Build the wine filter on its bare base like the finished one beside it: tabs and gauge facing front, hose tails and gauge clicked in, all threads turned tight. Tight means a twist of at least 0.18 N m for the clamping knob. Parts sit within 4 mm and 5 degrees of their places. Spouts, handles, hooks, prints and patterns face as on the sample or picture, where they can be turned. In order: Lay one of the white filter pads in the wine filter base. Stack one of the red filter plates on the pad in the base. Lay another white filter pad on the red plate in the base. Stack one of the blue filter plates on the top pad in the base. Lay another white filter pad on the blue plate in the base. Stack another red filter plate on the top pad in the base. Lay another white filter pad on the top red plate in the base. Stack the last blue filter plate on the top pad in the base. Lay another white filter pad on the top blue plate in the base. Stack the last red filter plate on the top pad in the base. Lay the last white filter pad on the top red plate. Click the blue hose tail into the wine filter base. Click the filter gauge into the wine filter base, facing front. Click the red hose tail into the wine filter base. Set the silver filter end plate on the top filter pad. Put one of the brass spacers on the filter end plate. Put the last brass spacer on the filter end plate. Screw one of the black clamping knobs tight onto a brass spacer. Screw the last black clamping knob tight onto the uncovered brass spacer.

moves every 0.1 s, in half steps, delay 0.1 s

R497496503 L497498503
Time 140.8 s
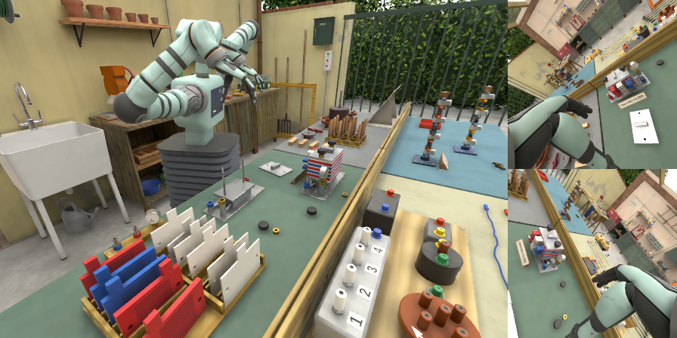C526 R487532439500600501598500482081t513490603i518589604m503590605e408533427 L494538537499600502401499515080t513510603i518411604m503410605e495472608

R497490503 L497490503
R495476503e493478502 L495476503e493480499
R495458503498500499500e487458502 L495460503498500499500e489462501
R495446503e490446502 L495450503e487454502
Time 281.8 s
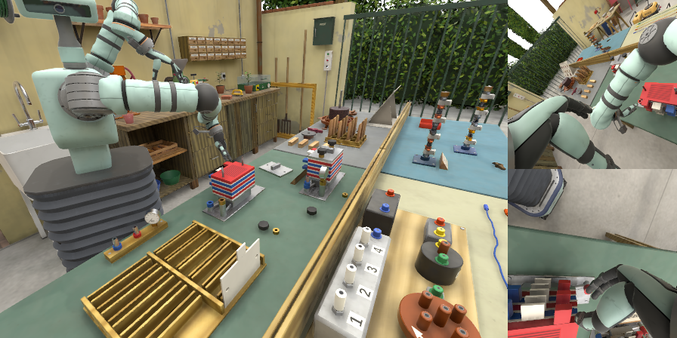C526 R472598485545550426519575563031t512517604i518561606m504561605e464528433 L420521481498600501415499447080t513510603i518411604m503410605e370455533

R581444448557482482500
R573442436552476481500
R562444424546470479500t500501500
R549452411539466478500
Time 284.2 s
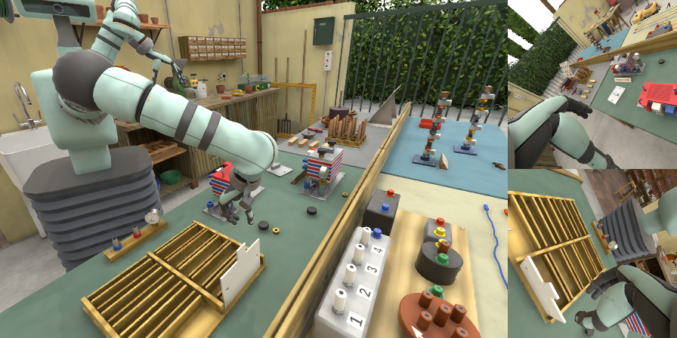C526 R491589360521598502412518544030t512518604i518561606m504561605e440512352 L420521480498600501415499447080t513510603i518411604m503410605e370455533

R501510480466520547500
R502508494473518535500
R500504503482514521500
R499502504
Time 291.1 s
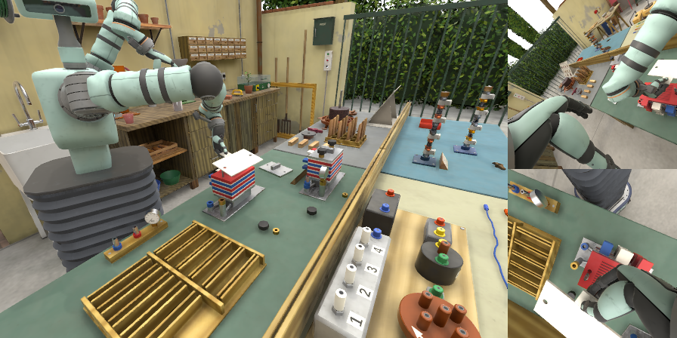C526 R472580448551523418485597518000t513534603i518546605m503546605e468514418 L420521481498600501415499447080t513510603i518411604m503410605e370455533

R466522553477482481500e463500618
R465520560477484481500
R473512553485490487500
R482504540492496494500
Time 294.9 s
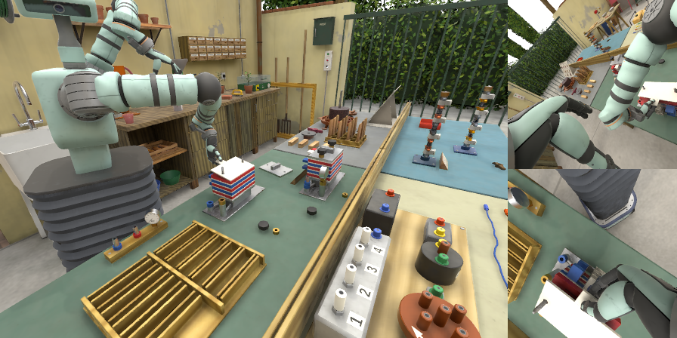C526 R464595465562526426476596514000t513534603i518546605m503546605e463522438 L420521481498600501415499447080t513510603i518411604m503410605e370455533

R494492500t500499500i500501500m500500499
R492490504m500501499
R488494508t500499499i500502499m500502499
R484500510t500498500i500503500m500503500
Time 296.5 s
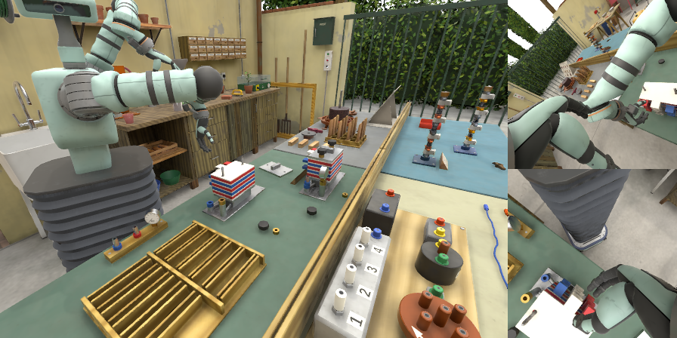C526 R453579473554560441453580538040t512513605i518565605m503566605e467517426 L420521481498600501415499447080t513510603i518411604m503410605e370455533

R509430492525494526500
R511432491525496526500
R508432491525496526500
R505432491525494526500
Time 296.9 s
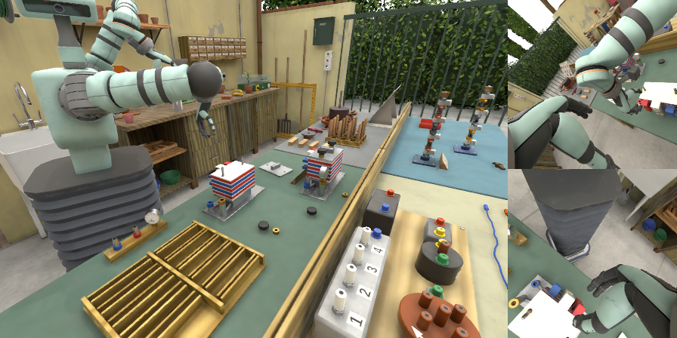C526 R455563471541582460436557551040t512513605i518565605m503566605e468513406 L420521481498600501415499447080t513510603i518411604m503410605e370455533

R502434494524494528500
R501434496524494528500
R500436497524494528500
R498438499522494529500
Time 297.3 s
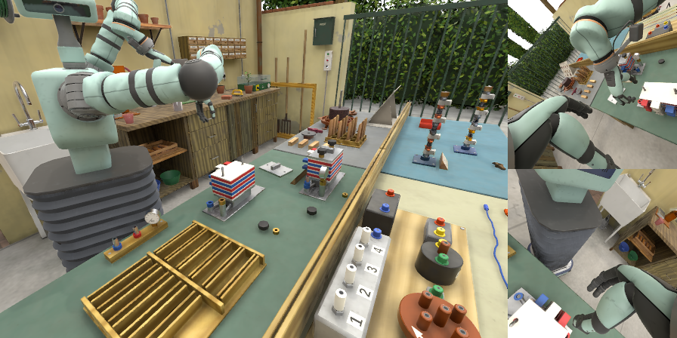C526 R456549470524595479424531557040t512513605i518565605m503566605e467512397 L420521480498600501415499447080t513510603i518411604m503410605e370455533

R496438499522494529500
R494436500522496527500
R494448500516498519500
R497464500510498513500
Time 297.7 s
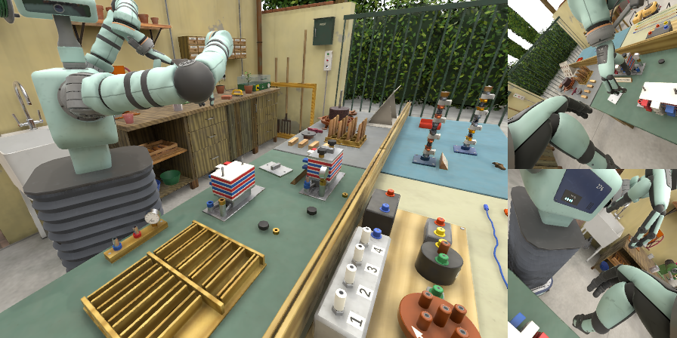C526 R455537471506600495418508557040t512513605i518565605m503566605e466513393 L420521480498600501415499447080t513510603i518411604m503410605e370455533

R497480500
R496492502
hold
hold
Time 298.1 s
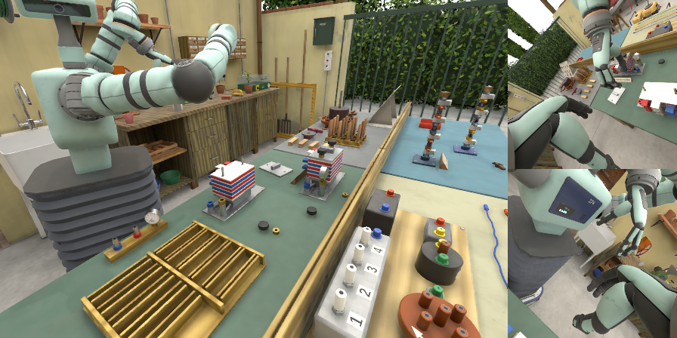C526 R455533471500600500417500556040t512513605i518565605m503566605e466513393 L420521480498600501415499447080t513510603i518411604m503410605e370455533

hold
hold
hold
R496498502
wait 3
B500501497
B501503491
B501505485
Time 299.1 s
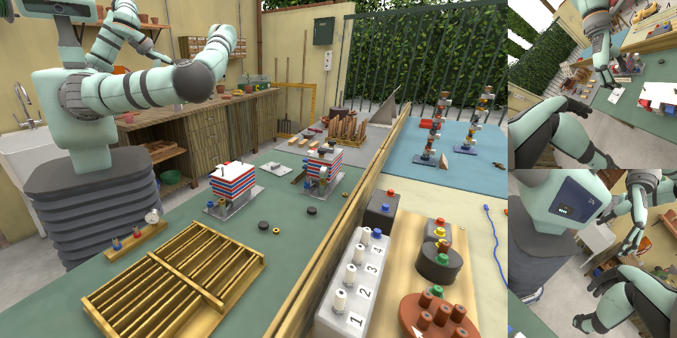C526 R455533471500600499418500557040t512513605i518565605m503566605e466513393 L420521480498600501415499448080t513510603i518411604m503410605e370455533

B502508480
B503510474
B503512468
B503514462
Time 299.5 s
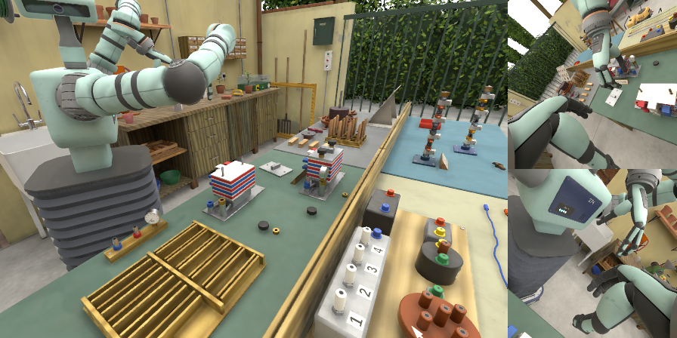C526 R455533467500600499422500563040t512513605i518565605m503566605e459513388 L420521479498600501411499454080t513510603i518411604m503410605e375455536

B504516456
B505518451
B506519447
B506521443
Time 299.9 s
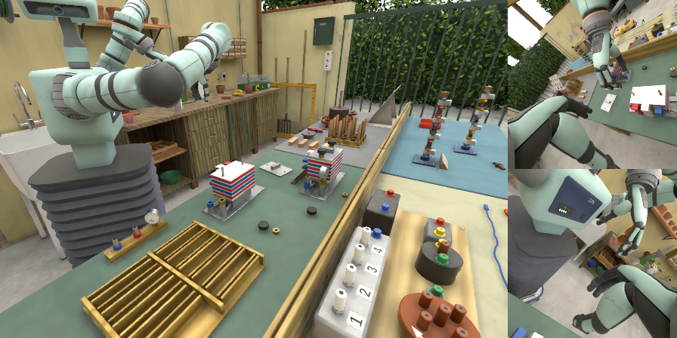C526 R453533461500600500430500571040t512513605i518565605m503566605e449513383 L421521477498600501406499465080t513510603i518411604m503410605e382455539

B507523438
B507524434
B507525430
B508526428
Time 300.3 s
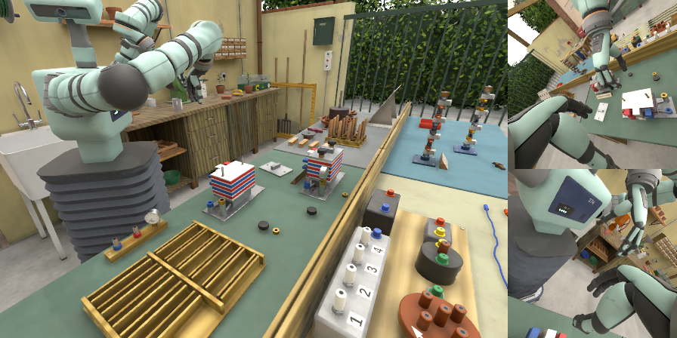C526 R450533451500600499447500585040t512513605i518565605m503566605e426513374 L422521474498600502401499486080t513510603i518411604m503410605e400455542

B509528425
B509529422
B509529420
B509529418
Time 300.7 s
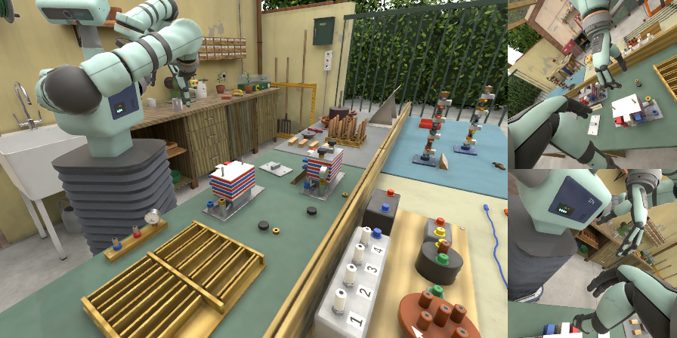C526 R445533442500600500466500594040t512513605i518565605m503566605e409513372 L422521470499600502400499506080t513510603i518411604m503410605e412455542

B509530417
B509530417
B509530417
B510530417
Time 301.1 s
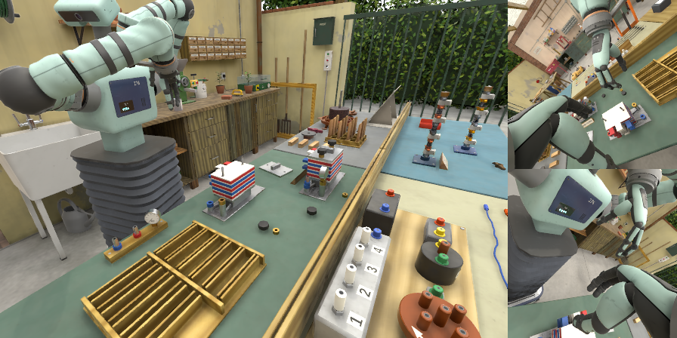C526 R435533432500600500494500600040t512513605i518565605m503566605e377513376 L421521465500600502406499535080t513510603i518411604m503410605e434455536

B510530417
B509530419
B509529420
B509528422
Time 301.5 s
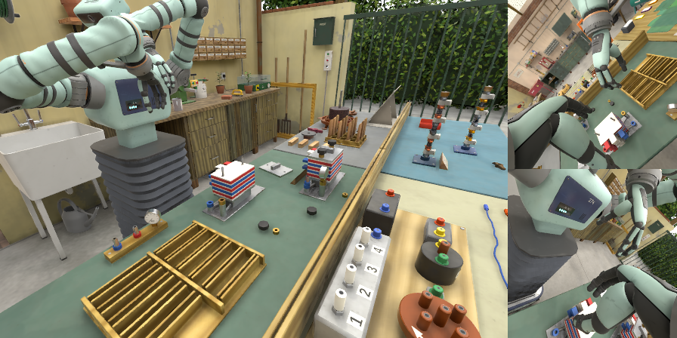C526 R426533426500600500516500599040t512513605i518565605m503566605e360513383 L420521462500600502416499555080t513510603i518411604m503410605e446455529

B508527425
B508527427
B508526430
B507524434
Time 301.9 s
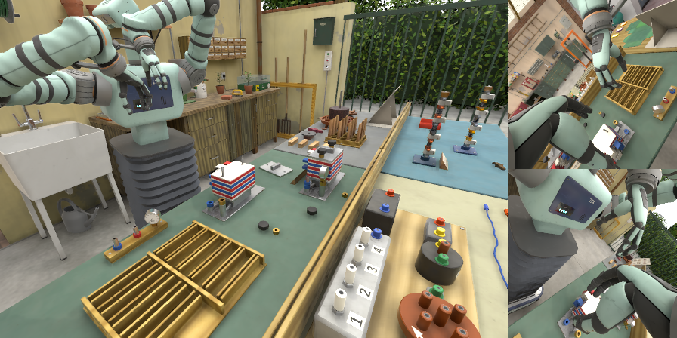C526 R414533422500600500539500592040t512513605i518565605m503566605e340513396 L417521458501600502431499573080t513510603i518411604m503410605e458455518

B506522438
B506521442
B506520447
B505518451
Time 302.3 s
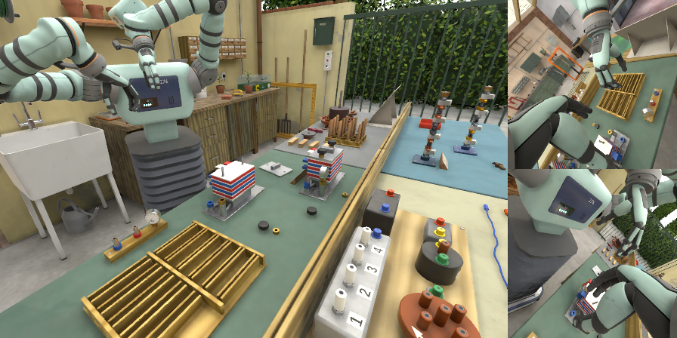C526 R404533421500600500558500582040t512513605i518565605m503566605e324513413 L414521456501600502449499586080t513510603i518411604m503410605e468455504

B504516456
B504514462
B503512467
B502510473
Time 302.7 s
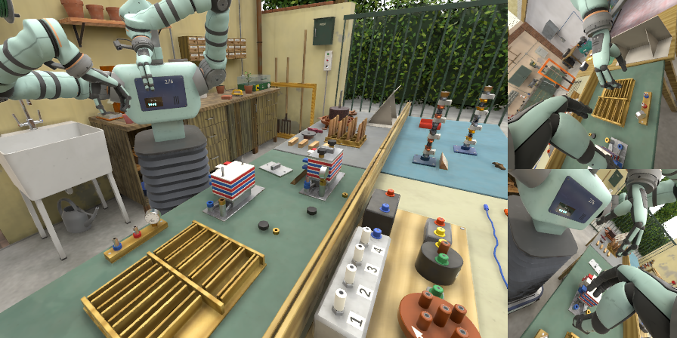C526 R398533422499600500567500574040t512513605i518565605m503566605e319513421 L412521455501600502459499591080t513510603i518411604m503410605e471455498

B502508479
B502505485
B501503491
hold
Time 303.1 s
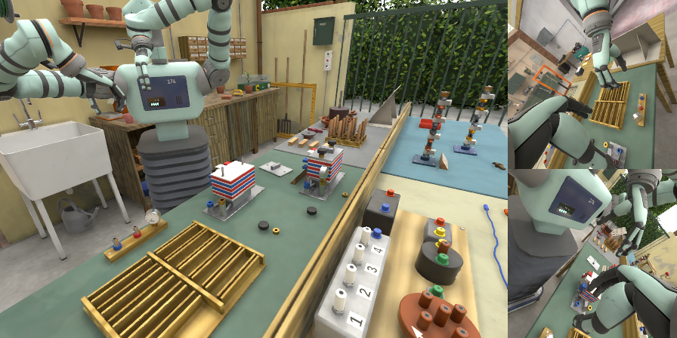C526 R394533423499600500572500569040t512513605i518565605m503566605e316513428 L411521455501600502466499594080t513510603i518411604m503410605e472455493

hold
hold
R500500503 L502502504
R503512503e500512497 L503512503e502514494
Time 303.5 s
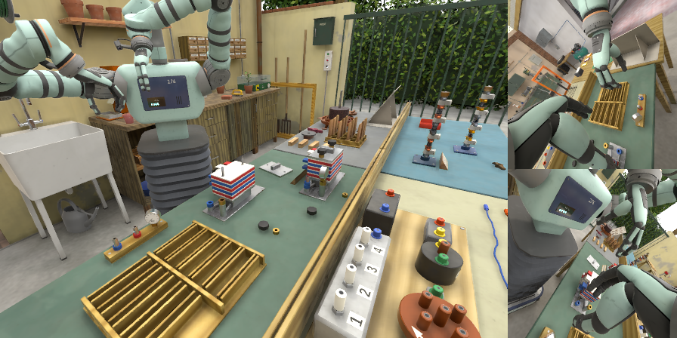C526 R394533422500600500572500569040t512513605i518565605m503566605e315513428 L411521455501600502466499594080t513510603i518411604m503410605e472455492

R504524501e501526496 L503522500e504528493
R503534500e501538493 L503534500e503540490
R502542501502500501500e498544493 L503542500e503544487
R502550501e496546492 L502548501502500501500e502546486
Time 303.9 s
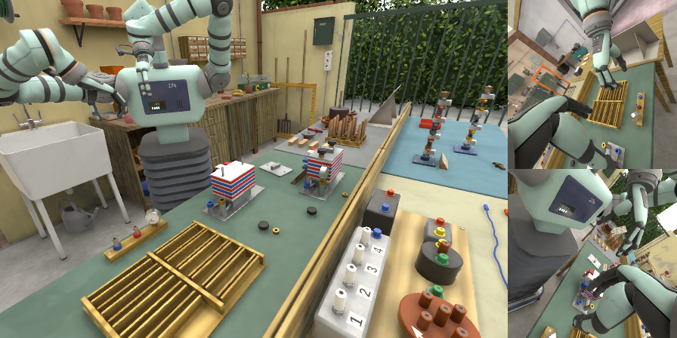C526 R394539422499600500572500569040t512513605i518565605m503566605e315518427 L411527454501600502466499594080t513510603i518411604m503410605e473460491

R500544503e498546490 L500544503e503544487
R502536504e499544492 L502538504e502542488
R502534504e501542490 L502536504e503542487
R502536504e499542489 L503540500e504546483
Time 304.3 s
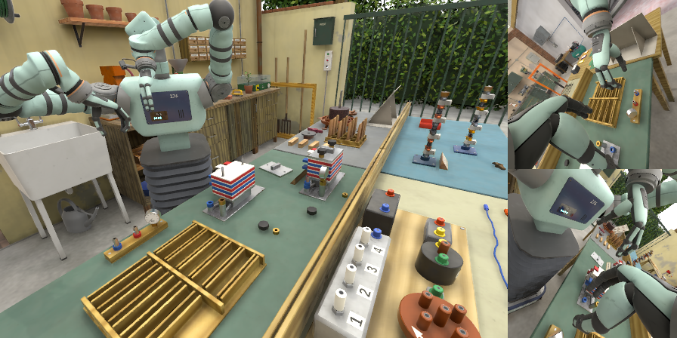C526 R394549422499600501572500569040t512513605i518565605m503566605e315528425 L411537454501600503466498594080t513510603i518411604m503410605e473470488

R502538504e499546489 L505546494504500501500e505550478
R502536501e499544489 L506546490e508550478
R502534501e499542489 L505548488504500501500e509552474
R502534504e499544489 L506552490506500502500e510554472
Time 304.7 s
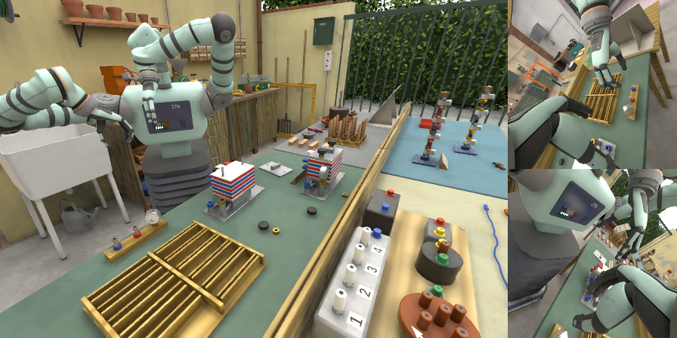C526 R394559422499600501572500569040t512513605i518565605m503566605e314540422 L412549452500600505466495594080t513510603i518411604m503410605e475484482

R502534504e500544487 L506552490506500502500e510554472
R502534504e500544487 L507552488506500502500e510556472
R502536504e500546487 L506556487506500502500e511560468
R500536503e500546487 L507558485506500502500e511562468
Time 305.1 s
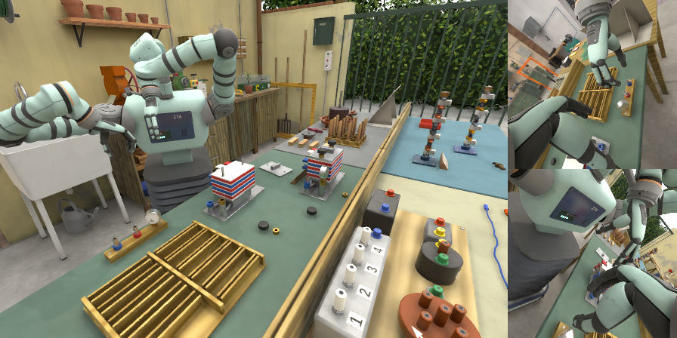C526 R394568422499600501572500569040t512513605i518565605m503566605e314550419 L413562449499599510466490594080t513510603i518411604m503410605e477496476

R499532504e500544487 L506554487506500502500e512560471
R500522506e502542486 L505542491504500501500e512556476
R502510507498500499500e503528490 L504524495e507536485
R502498507
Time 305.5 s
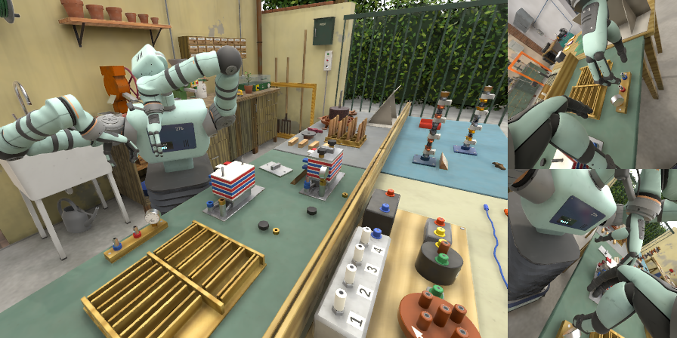C526 R394575422499600501572500569040t512513605i518565605m503566605e314558417 L414573446497599514466486593080t513510603i518411604m503410605e479507471

R499494507
hold
hold
L503502500502500501500
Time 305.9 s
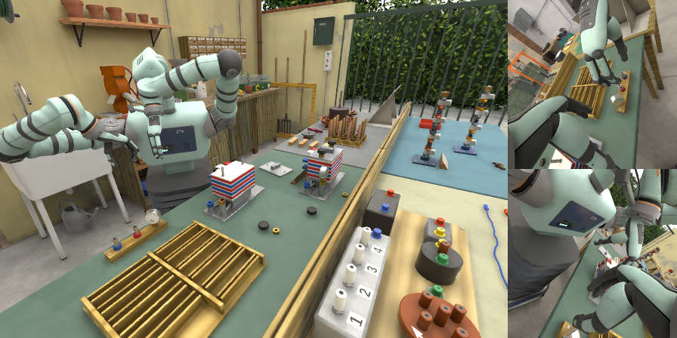C526 R394574423500600500572500569040t512513605i518565605m503566605e314558417 L414573446498599514466486593080t513510603i518411604m503410605e479507471

Ri500501500
Rt500496501i500505501m501502501
Rt500488501i501513502m501509502
Rt500481499i501517500m502517501
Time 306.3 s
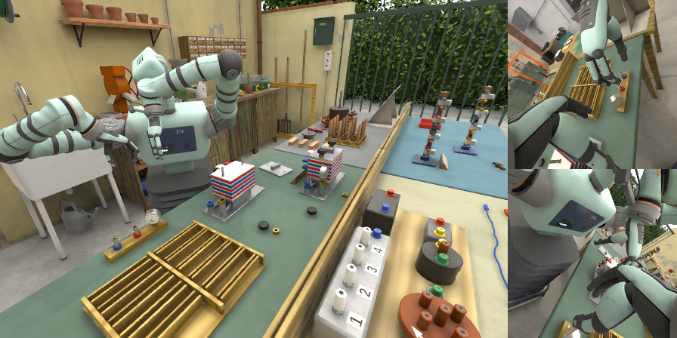C526 R394574422500600500572500569044t512511605i518568606m503567605e314558417 L414574445497599514466485593080t513510603i518411604m503410605e479507471

Rt500481498i501516499m502520500
Rt500486498i501512498m501516499
hold
hold
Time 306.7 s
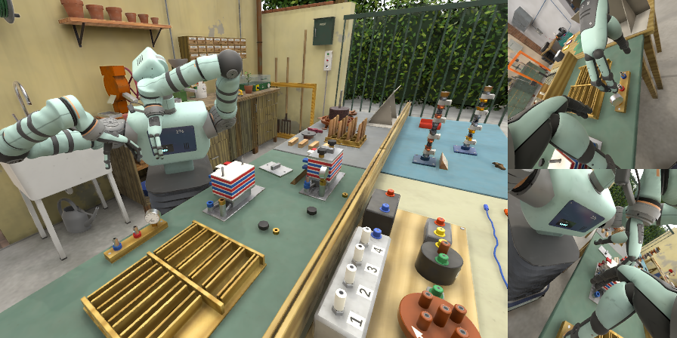C526 R394574423500600500572500569081t512491604i520588605m505588606e314558417 L414574446497599514466486593080t513510603i518411604m503410605e479507471

hold
R502508491500504500500t500508501i500496500m500496499
R502522479502510501500t500514501i500491500m500490499
R501536464504518501500t500515501i500489500m500489500
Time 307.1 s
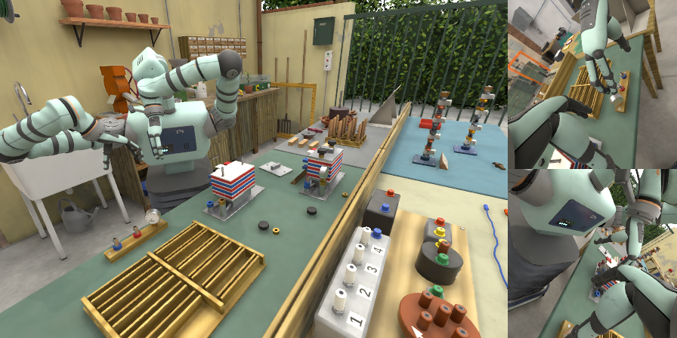C526 R394575422500600500573500568081t512491604i520586605m505589606e314558417 L414574446497599514466486593080t513510603i518411604m503410605e479507471

R503546453507526501500t500512500m500487500
R504548449510532501500t500512500i501492499m500487500
R504546449510532501500t500507500i500489500m500488500
R503544450507532501500t500507500i500489500m500490500
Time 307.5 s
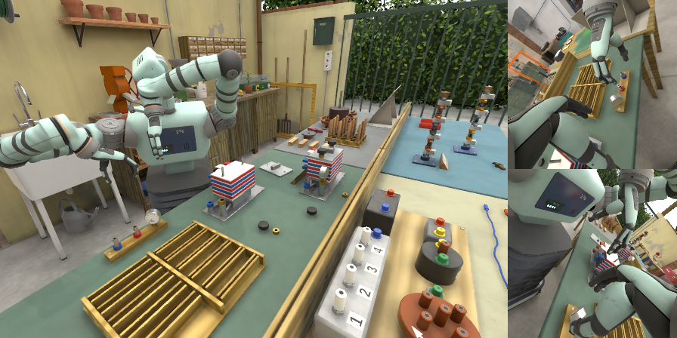C526 R395585412499600506584497553054t512508604i520575605m505574605e312563418 L414574446497599514466486593080t513510603i518411604m503410605e479507471

R503542450507534501500t500504500i500495500m500495500
R503542447509534502500t500501500i501500500m501500500
R501542446507534504500t501506500i500498500m500498500
R502544444506534505500t500499500i500499500m500499500
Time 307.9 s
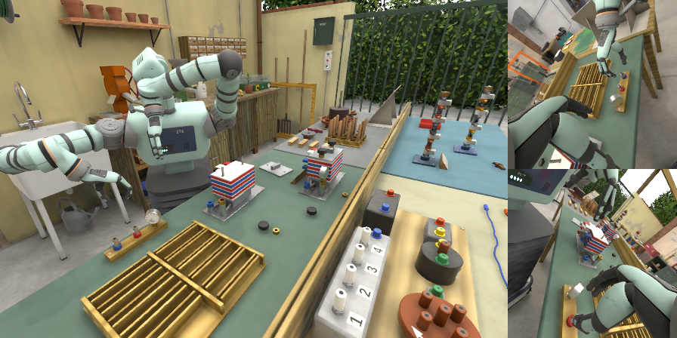C526 R395595400501599514595495530039t513514605i520566605m505565605e311568418 L414574446497599514466486593080t513510603i518411604m503410605e479507471

R502546444505532507500t500505499i499496499m500496499
R501548449505532507500t500499500i500499500m500499500
R501548456503530505500
R500540472502522504500
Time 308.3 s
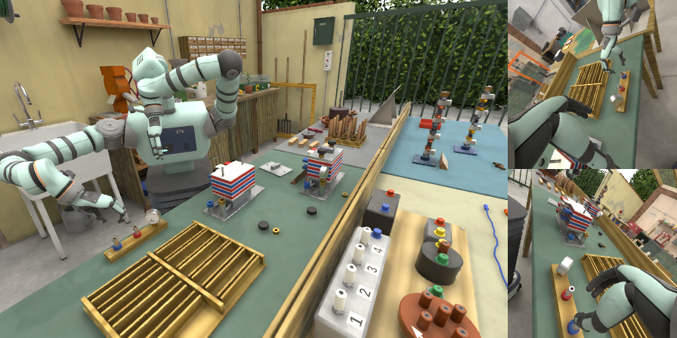C526 R395606387501598519600498505034t513517604i520563605m505563605e313573417 L414574446497599514466486593080t513510603i518411604m503410605e479507471

R502526488502514501500
R501512498500508500500
hold
hold
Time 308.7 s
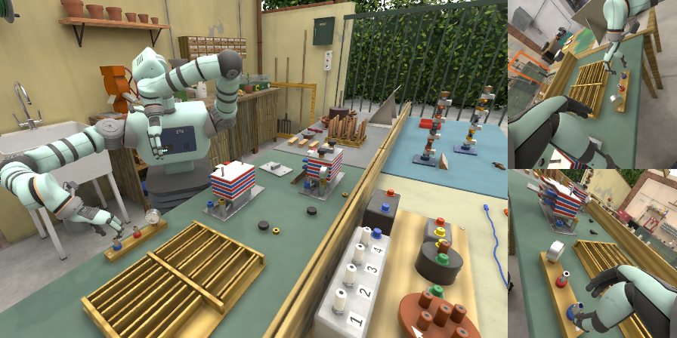C526 R395614383501598521600500493036t513515605i520564605m505563605e313576417 L414574446497599514466486593080t513510603i518411604m503410605e479507471

hold
hold
R502510504
R502524504
R502534504
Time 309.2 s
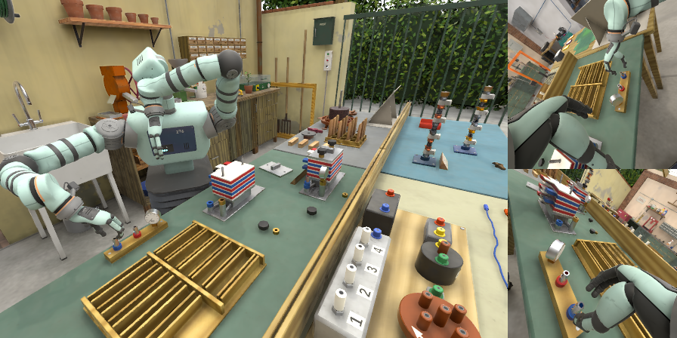C526 R395615383502598521600500492036t513515605i520564605m505563605e313576417 L414574446497599514466485593080t513510603i518411604m503410605e479507471

R500538503
R500534503
R502526504
R502512504
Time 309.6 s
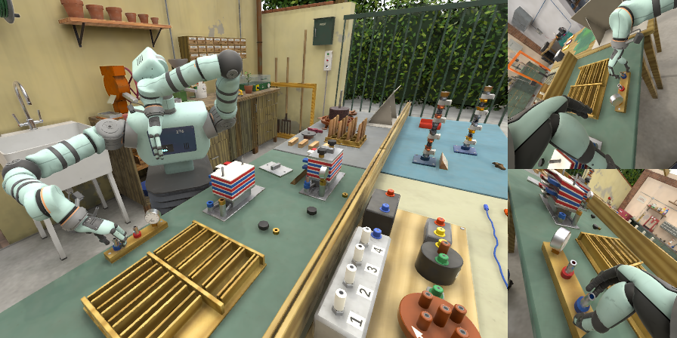C526 R395624383502598521600500492036t513515605i520564605m505563605e313581418 L414574446497599514466485593080t513510603i518411604m503410605e479507471

R500502503
hold
hold
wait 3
R500494503
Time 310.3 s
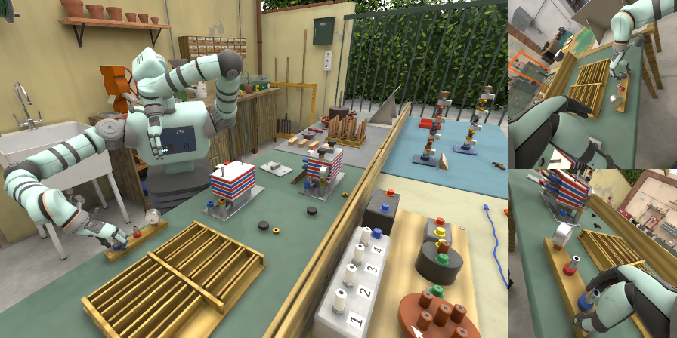C526 R395625383501598521600500492036t513515605i520564605m505563605e313581418 L414574446497599514466485593080t513510603i518411604m503410605e479507471

hold
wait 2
R502498501t500506500i500494500m500495500
Rt500511500i500489500m500489500
Rt500504500i500498500m500499500
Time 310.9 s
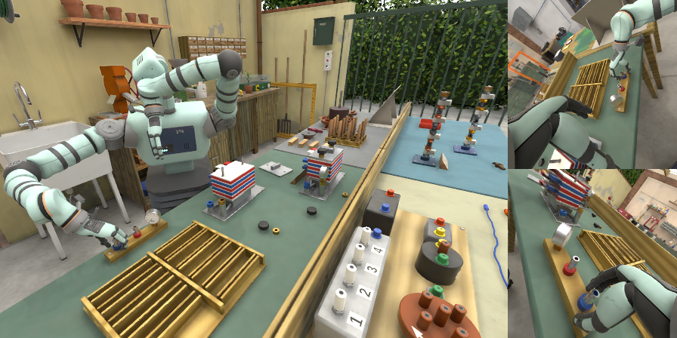C526 R395625383502598521600500492034t513516605i520563605m505563605e313581418 L414574446497599514466485593080t513510603i518411604m503410605e479507471

R500496503t500508498i499496499m500496499
Rt500503500i500496500m500497500
Rt500503500i500495500
Rt500497500i500501500m500496500
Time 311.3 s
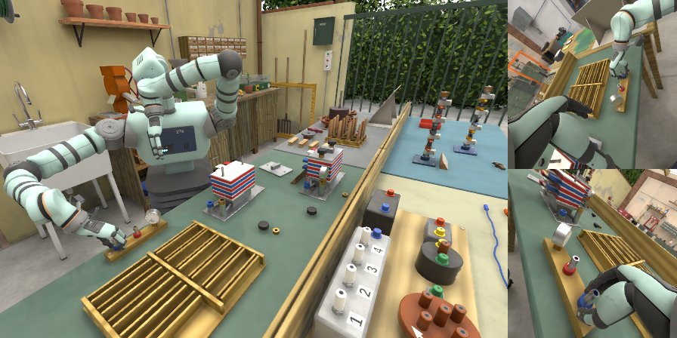C526 R395625383502598521600500492019t513524604i520556606m505556605e313581418 L414574446497599514466485593080t513510603i518411604m503410605e479507471

Rt500503499i500499499m500500499
Rt501508498i499496499m500498499
Rt501510498i499495499
Rm500497499
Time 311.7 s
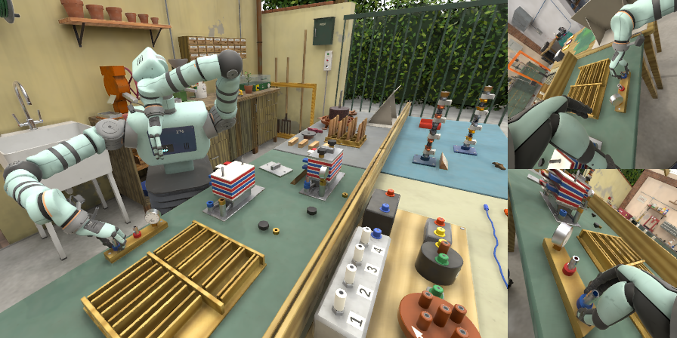C526 R395625383501598521600500492019t513524604i520556605m505555605e313581418 L414574446497599514466485593080t513510603i518411604m503410605e479507471

Ri499494499m500496499
hold
hold
R500482503
R503466503500498500500
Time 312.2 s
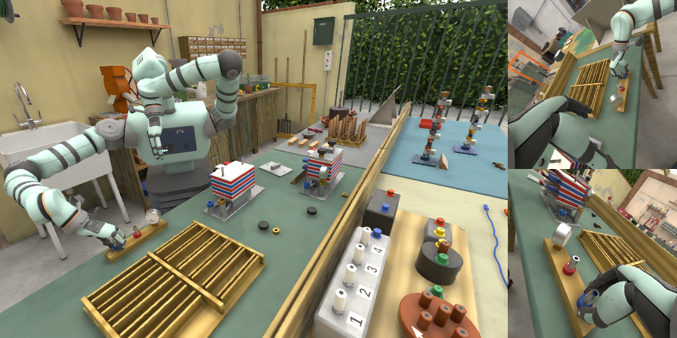C526 R395625383501598521600500492017t513525604i520555606m505554605e313581418 L414574446497599514466485593080t513510603i518411604m503410605e479507471

R513454506498490499500
R528448510497480500500
R544460519494476510500t501510497i500494498
R557476525490476521500t501511497m500496498
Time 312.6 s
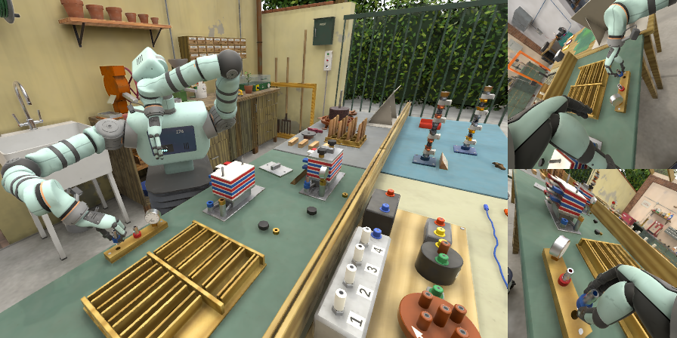C526 R399615384498598519600501503017t513525604i520555606m505554605e319576414 L414574446497599514466486593080t513510603i518411604m503410605e479507471

R564484530489478525500t501513496i499493498m500495498
R567488538491480526500
R573492546490484528500i499492498m500495498
R581494556492484528500
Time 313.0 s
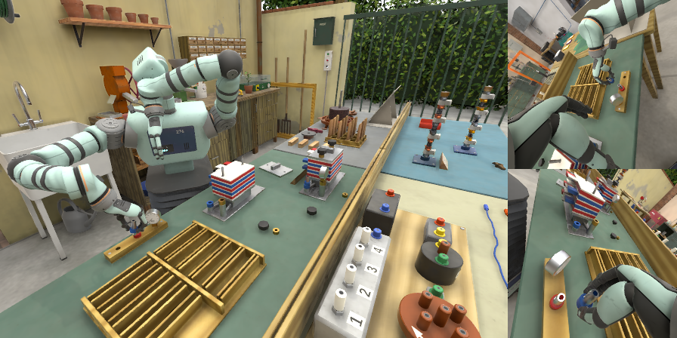C526 R412613391477597510596521518017t513525604i520555605m505554605e336570408 L414574445497599514466485593080t513510603i518411604m503410605e479507471

R583494562498486521500
R582496567501490514500
R578496571505494504500 L500498503
R573496575508496494500
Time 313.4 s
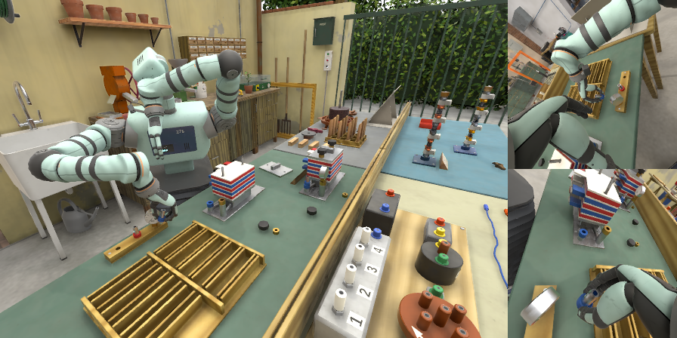C526 R430613404462592506590535527016t512525604i521555606m506554605e356568406 L414574446497599514466485593080t513510603i518411604m503410605e479507471

R568494578513500485500
R563496577517502477500
R556498573516504472500
R549500570516508469500
